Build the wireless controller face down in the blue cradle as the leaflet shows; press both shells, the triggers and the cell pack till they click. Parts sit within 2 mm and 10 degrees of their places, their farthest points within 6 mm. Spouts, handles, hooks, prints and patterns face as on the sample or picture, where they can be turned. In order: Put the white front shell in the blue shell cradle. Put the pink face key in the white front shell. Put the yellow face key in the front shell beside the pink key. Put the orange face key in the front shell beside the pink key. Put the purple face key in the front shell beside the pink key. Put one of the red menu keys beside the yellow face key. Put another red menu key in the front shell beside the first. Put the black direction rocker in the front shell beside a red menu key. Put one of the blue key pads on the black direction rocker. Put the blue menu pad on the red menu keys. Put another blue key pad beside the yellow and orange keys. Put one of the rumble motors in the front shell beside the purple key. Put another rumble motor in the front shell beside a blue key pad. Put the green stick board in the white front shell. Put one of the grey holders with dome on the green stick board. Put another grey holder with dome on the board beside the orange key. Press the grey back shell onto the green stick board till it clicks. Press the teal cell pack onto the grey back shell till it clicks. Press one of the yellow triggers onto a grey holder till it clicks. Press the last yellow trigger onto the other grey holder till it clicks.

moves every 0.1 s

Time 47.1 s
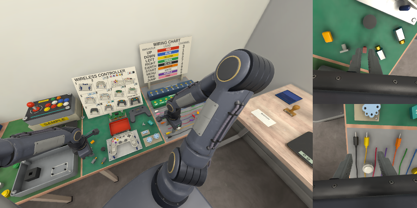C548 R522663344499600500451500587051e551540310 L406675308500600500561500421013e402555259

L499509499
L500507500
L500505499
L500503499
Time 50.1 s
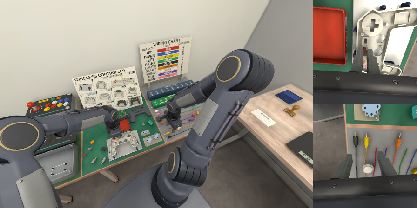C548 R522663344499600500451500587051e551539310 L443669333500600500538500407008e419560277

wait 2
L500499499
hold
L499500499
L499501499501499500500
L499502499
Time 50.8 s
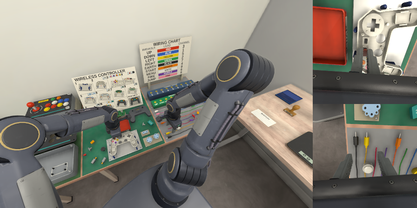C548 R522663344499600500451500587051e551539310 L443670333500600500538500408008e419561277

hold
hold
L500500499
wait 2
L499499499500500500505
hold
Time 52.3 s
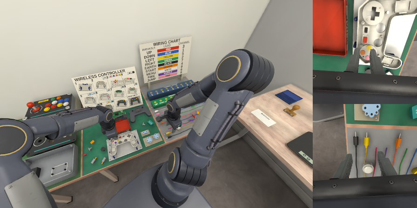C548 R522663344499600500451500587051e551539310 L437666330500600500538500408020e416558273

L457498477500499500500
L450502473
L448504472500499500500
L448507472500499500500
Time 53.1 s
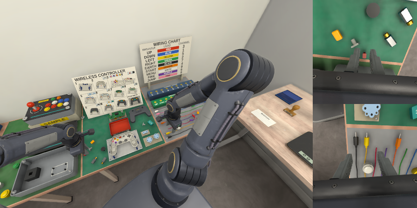C548 R522663344499600500451500587051e551539310 L398672310501600500541500409020e397557255

L482511489
L492507495
hold
hold
hold
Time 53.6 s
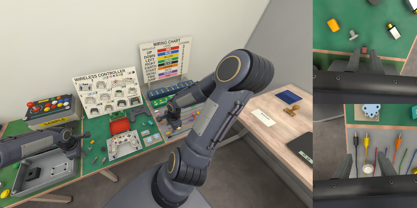C548 R522663344499600500451500587051e551540310 L395674308501600500541500409020e395558254

L500503499500500501500
L499507499
L500509500
L500508500
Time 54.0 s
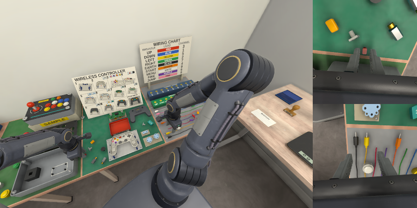C548 R522663344499600500451500587051e551539310 L395677308500600500541500409020e394559256

L500505499
L500503499
hold
hold
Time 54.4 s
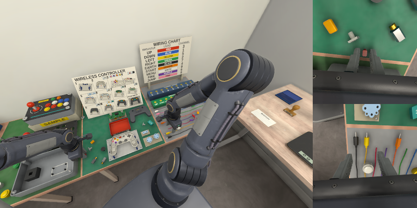C548 R522663344499600500451500587051e551539310 L395679308500600500541500409020e394560257

hold
L500499499500500500487
hold
hold
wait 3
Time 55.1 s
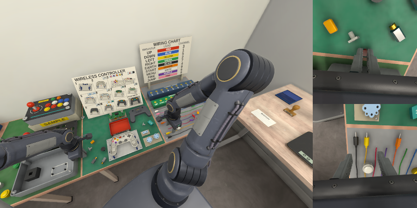C548 R522663344499600500451500587051e551539310 L395678308500600500541500409008e394560257

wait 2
L501497499
L501493499
L503486501
L507479503
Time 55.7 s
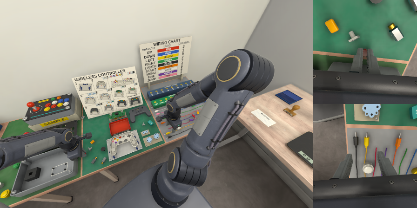C548 R522663344499600500451500587051e551539310 L395676308500600500541500409008e395559256

L516475507
L526479511
L536483517
L544487521500501500500
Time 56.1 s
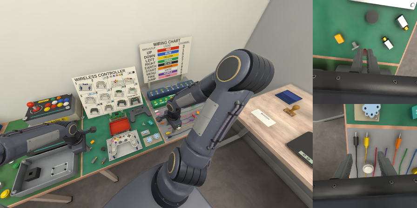C548 R522663344500600500451500587051e551540310 L405667313500600500541500409008e400555256

L548490523
L549492524500501500500
L549495523500501500500
L550496524
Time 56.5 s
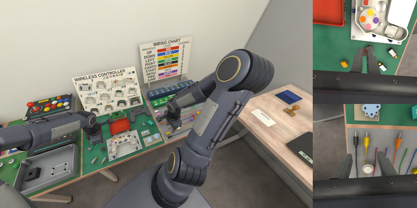C548 R522663344500600500451500587051e551539310 L425664323499600500540500408008e410555265

L548498523500501500500
L546500521500502499500
L537505517
L528510513
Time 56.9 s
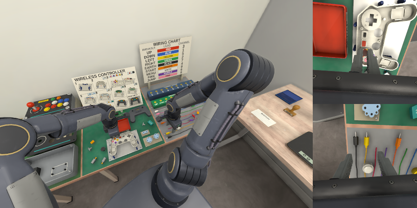C548 R522663344499600500451500587051e551539310 L443664332500600500538500408008e419558275

L517512508
L507510503
L502506500
hold
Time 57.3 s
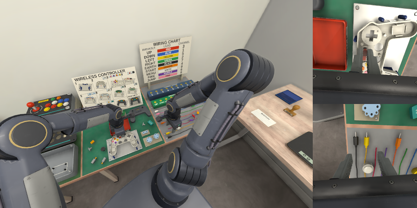C548 R522663344499600500451500587051e551539310 L448669335500600500538500408008e422561279

hold
hold
L500500499
L499501499501500500500
L499502499
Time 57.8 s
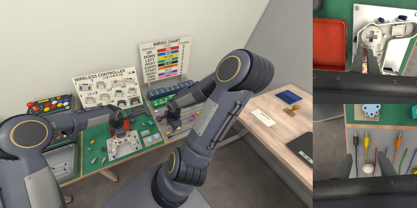C548 R522663344499600500451500587051e551539310 L448669335500600500538500408008e422561279

L499502499
hold
hold
L500500499
hold
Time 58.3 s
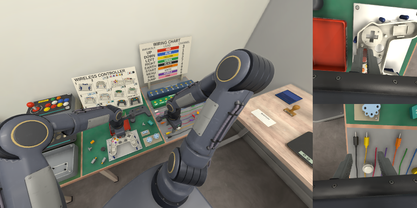C548 R522663344499600500451500587051e551539310 L448670335500600500538500408008e422562279

hold
L500499498500501500505
hold
hold
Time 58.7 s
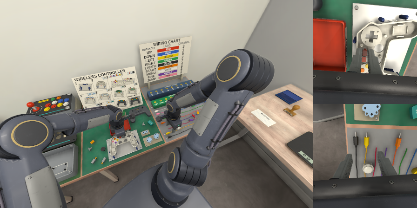C548 R522663344499600500451500587051e551539310 L448670335500600500537500407013e422562279

hold
L499497499
L498492499501499500500
L494488496501498500524
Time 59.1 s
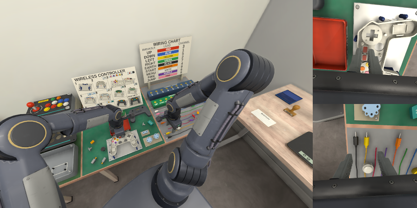C548 R522663344499600500451500587051e551539310 L447668335500600501538501408020e422561279

L487487490500496500500
L476490483499493500500
L466495477500489500500
L458500472500487500500
